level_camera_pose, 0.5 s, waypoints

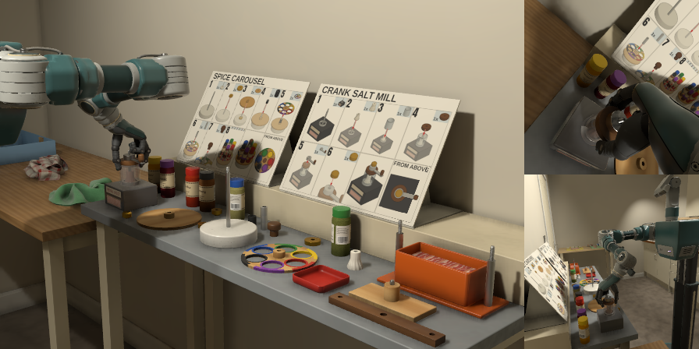R -372 448 1931, 1 100 -1, 75 0 66, 50, tips 15 11 125, 24 75 126, 6 76 125, -10 40 61, -21 39 56. Camera 569, 0 24 97, 100 0 0
R407612733501600499575500566050t500500500i500500500m500500500r500500500l500500500

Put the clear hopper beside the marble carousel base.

R407595733501600499575500566035t501523497i499487498m500488497r500500497l500501498
